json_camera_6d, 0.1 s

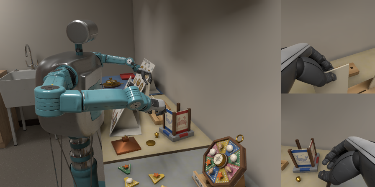R 61 83 995, -6 45 89, 99 -8 11, 15, tips 15 32 124, 21 61 125, 4 62 126. L 54 -78 1680, 16 95 -27, -97 11 -21, 0, tips 16 -41 124, 21 -54 125, 5 -53 125. Base. Camera 648, -4 -95 -32
{"right": {"position": [0.061, 0.083, 0.995], "rotation": [-0.117, -0.889, 0.443, 0.991, -0.076, 0.110], "gripper": 0.015, "thumb": [0.015, 0.032, 0.124], "index": [0.021, 0.061, 0.125], "middle": [0.004, 0.062, 0.126]}, "left": {"position": [0.054, -0.078, 1.680], "rotation": [0.167, -0.298, -0.940, -0.972, 0.110, -0.207], "gripper": 0.000, "thumb": [0.016, -0.041, 0.124], "index": [0.021, -0.054, 0.125], "middle": [0.005, -0.053, 0.125]}, "base": [0.000, 0.000, 0.000]}

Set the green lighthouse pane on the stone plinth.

{"right": {"position": [0.061, 0.083, 0.995], "rotation": [-0.117, -0.889, 0.443, 0.991, -0.076, 0.110], "gripper": 0.015, "thumb": [0.015, 0.032, 0.124], "index": [0.021, 0.061, 0.125], "middle": [0.004, 0.062, 0.126]}, "left": {"position": [0.084, -0.096, 1.634], "rotation": [0.180, -0.307, -0.934, -0.968, 0.112, -0.224], "gripper": 0.000, "thumb": [0.019, -0.061, 0.116], "index": [0.020, -0.043, 0.121], "middle": [0.005, -0.046, 0.122]}, "base": [0.000, 0.000, 0.000]}
